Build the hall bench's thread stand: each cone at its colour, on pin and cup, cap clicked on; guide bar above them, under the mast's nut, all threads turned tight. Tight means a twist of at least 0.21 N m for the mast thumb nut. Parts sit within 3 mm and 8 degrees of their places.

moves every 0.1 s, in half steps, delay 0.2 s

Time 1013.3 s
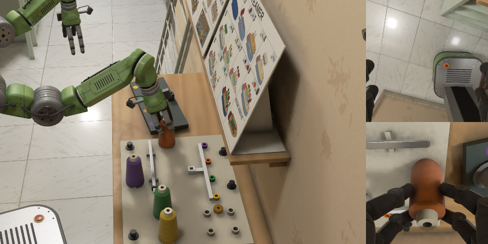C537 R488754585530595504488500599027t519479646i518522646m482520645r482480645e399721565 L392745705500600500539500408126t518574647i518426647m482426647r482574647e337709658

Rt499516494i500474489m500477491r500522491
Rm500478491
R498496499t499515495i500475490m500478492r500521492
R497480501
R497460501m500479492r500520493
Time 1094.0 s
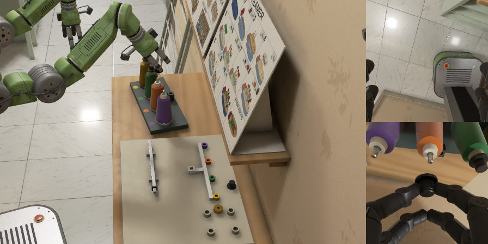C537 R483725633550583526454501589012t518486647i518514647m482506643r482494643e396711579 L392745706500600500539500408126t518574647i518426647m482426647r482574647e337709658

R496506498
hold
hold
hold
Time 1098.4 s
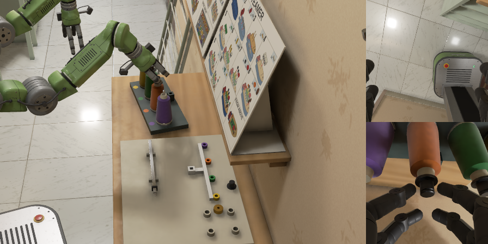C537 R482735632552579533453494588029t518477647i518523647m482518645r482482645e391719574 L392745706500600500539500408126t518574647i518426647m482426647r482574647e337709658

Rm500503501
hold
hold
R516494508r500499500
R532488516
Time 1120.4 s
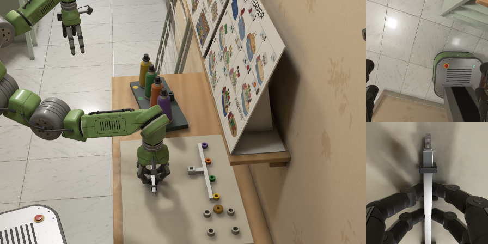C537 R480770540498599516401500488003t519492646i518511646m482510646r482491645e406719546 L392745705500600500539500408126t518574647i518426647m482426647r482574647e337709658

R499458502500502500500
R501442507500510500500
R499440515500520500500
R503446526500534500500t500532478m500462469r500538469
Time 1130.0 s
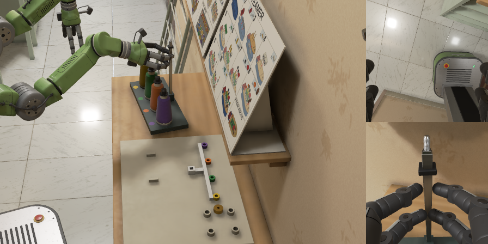C537 R488726645589536529531499405018t519484646i518517646m482512644r482489644e380725574 L392745706500600500539500408126t518574647i518426647m482426647r482574647e337709658

Ri500501500r500495501
hold
hold
Rm500501500
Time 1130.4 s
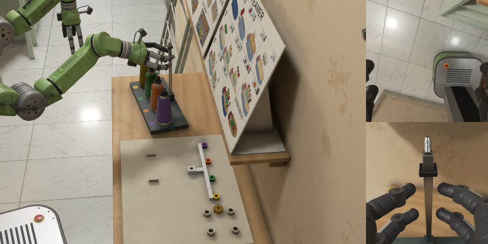C537 R488726645589536529531499405027t519479647i518521646m482520646r482480646e380725574 L392745706500600500539500408126t518574647i518426647m482426647r482574647e337709658

hold
hold
hold
R481494493
R462488486
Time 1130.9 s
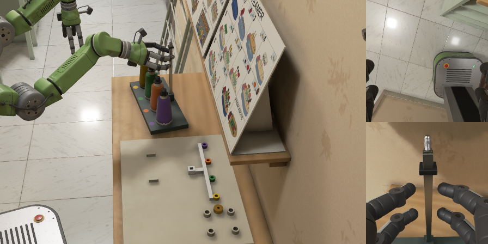C537 R488726645589536529531499405027t519479647i518521646m482521646r482480646e380725574 L392745706500600500539500408126t518574647i518426647m482426647r482574647e337709658

R447482476499498502500
R446480469498492504500
R464488460496484509500
R487494451493474514500t500497500i500503500m500503500r500496500
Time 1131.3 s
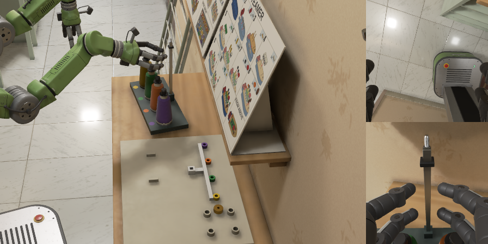C537 R479724641587537531534499406027t519479647i518521646m482521646r482480646e374725569 L392745706500600500539500408126t518574647i518426647m482426647r482574647e337709658

R508498439489460521500t500496500i500504500m500505500r500495500
R521496430485448526500
R527498424479440528500
R527502424478438527500
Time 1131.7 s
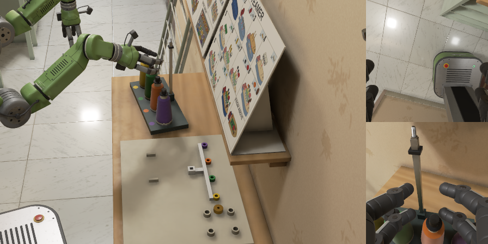C537 R478724630571552548557498418033t519475647i518524646m482525646r482476646e374722563 L392745705500600500539500408126t518574647i518426647m482426647r482574647e337709658

R530510423475436523500
R531516424472436520500
R530524426470436516500
R530528428470436512500
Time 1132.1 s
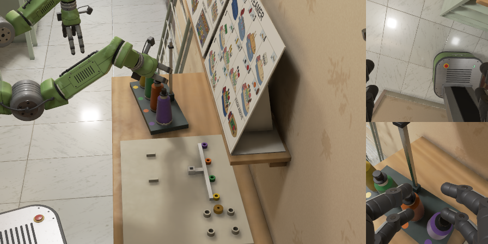C537 R484727616536570562587498451035t519475647i518525646m482526646r482475646e391712562 L392745706500600500539500408126t518574647i518426647m482426647r482574647e337709658

R530530430469438509500
R530530432468438506500
R526530435468438502500
R525528436468438497500
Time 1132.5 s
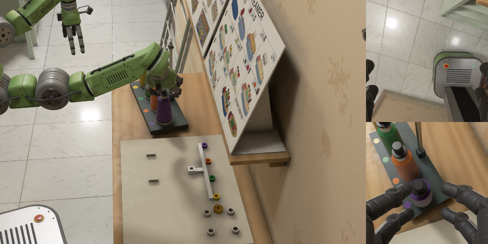C537 R489734601504584553600499495035t519475647i518525646m482526646r482475646e412700560 L392745705500600500539500408126t518574647i518426647m482426647r482574647e337709658

R521524439468438493500
R521520441470438489500e551482510
R521518441470440485500e538500510 Le504500502
R523516440471440481500e527512509
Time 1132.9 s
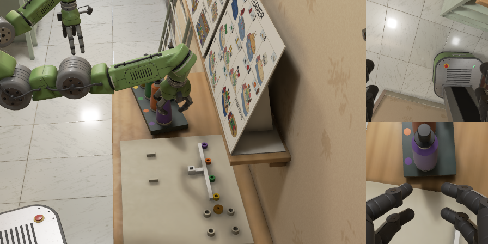C537 R494740587487594532592499540035t519475647i518525646m482526646r482475646e426692561 L392745705500600500539500408126t518574647i518426647m482426647r482574647e337709658

R522514442474438480500e514526507 Le504500502
R521514441476438477500
R523512440479438474500
R524514438482438473500
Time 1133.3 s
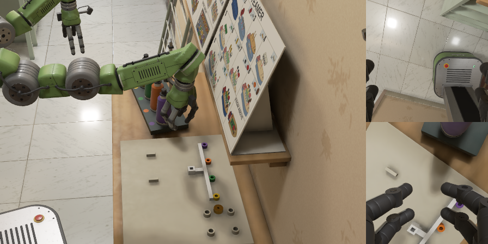C537 R499743574491599509565499576035t519475647i518525646m482526646r482475646e430696561 L392745705500600500539500408126t518574647i518426647m482426647r482574647e337709658

R529514438485436472500
R530516439487436471500
R532518440492440471500
R530520444496446473500
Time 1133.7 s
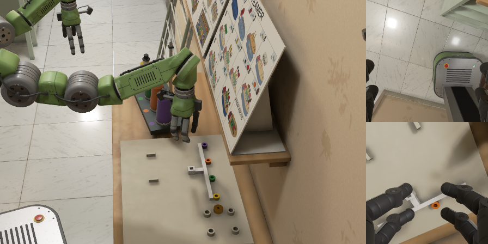C537 R506747561507600498524500597035t519475647i518525646m482526646r482475646e428707558 L392745705500600500539500408126t518574647i518426647m482426647r482574647e337709658

R525526454498456477500
R516534468500468482500
R508540484501482489500
R504538493501494494500
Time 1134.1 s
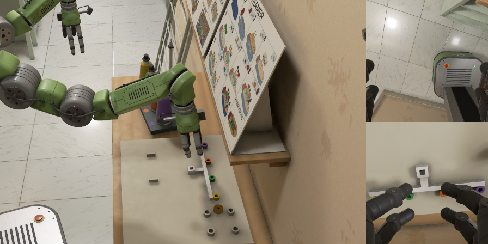C537 R512752551522598502491500600035t519475647i518525646m482526646r482475646e425714553 L392745705500600500539500408126t518574647i518426647m482426647r482574647e337709658

R498524499
R497508501499500497500
hold
hold
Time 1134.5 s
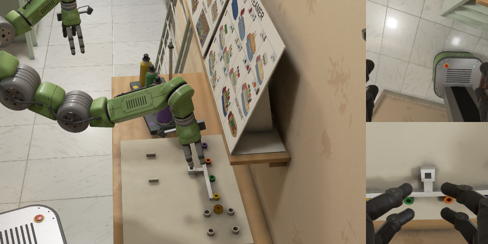C537 R513758550524597503488500599035t519475647i518525646m482526646r482475646e423717552 L392745705500600500539500408126t518574647i518426647m482426647r482574647e337709658

hold
hold
R496498503
hold
hold
